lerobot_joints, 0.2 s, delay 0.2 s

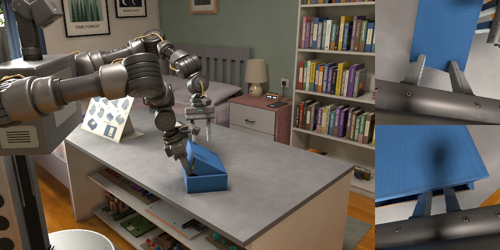R joints 102 3 -118 99 -61 -12 -1, 552 -36 677, 34 4 -94, 11 -99 0, 22. L joints 107 17 -119 84 -46 24 -99, 607 81 750, 3 -35 -94, -99 -11 0, 45. Torso joints 507. Base. Camera 564 -1148 1209, -1 95 -31, 100 0 -3
{"right_j1.pos": 102.0, "right_j2.pos": 3.0, "right_j3.pos": -117.9, "right_j4.pos": 99.3, "right_j5.pos": -60.9, "right_j6.pos": -12.4, "right_j7.pos": -0.9, "right_grip.pos": 20, "left_j1.pos": 107.4, "left_j2.pos": 16.6, "left_j3.pos": -119.5, "left_j4.pos": 83.7, "left_j5.pos": -46.3, "left_j6.pos": 24.2, "left_j7.pos": -99.4, "left_grip.pos": 41, "t1.pos": 506.5, "forward.pos": 0.0, "left.pos": 0.0, "turn_left.pos": 0.0}

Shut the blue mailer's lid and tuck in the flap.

{"right_j1.pos": 103.1, "right_j2.pos": 3.3, "right_j3.pos": -117.2, "right_j4.pos": 101.0, "right_j5.pos": -61.8, "right_j6.pos": -12.0, "right_j7.pos": 0.5, "right_grip.pos": 20, "left_j1.pos": 103.4, "left_j2.pos": 16.6, "left_j3.pos": -119.7, "left_j4.pos": 83.1, "left_j5.pos": -43.5, "left_j6.pos": 21.0, "left_j7.pos": -100.3, "left_grip.pos": 41, "t1.pos": 506.6, "forward.pos": 0.0, "left.pos": 0.0, "turn_left.pos": 0.0}
